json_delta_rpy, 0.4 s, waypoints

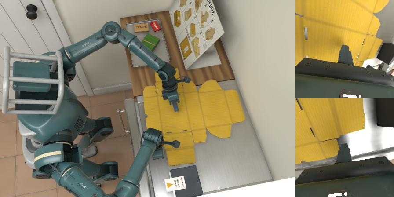R 448 -211 30, 11 1 -99, -7 -100 -2, 0. L 569 -28 35, 14 -45 -88, -6 -89 45, 0. Base. Camera 373 -557 1262, 5 44 -89, 98 -18 -3

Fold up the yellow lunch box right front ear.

{"right": {"position": {"x": 1.5, "y": 3.6, "z": -20.1}, "rotation": {"roll": -0.3, "pitch": 0.1, "yaw": 0.0}}, "left": {"position": {"x": 0.4, "y": 0.1, "z": -32.7}, "rotation": {"roll": 0.2, "pitch": -0.4, "yaw": 0.0}}}
